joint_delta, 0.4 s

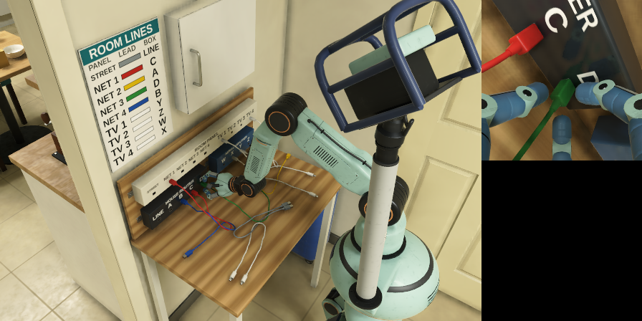R joints -6 49 114 7 -49 58, 633 48 76, 87 0 -50, 25 -87 43, 28, tips 0 -22 147, 19 11 146, -19 11 147. Torso joints 301. Base. Camera -186 913 1200, 46 -61 -64, -80 -60 -1

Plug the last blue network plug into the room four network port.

R509467532464498513499t500499500i500500500m500500500 B500500500
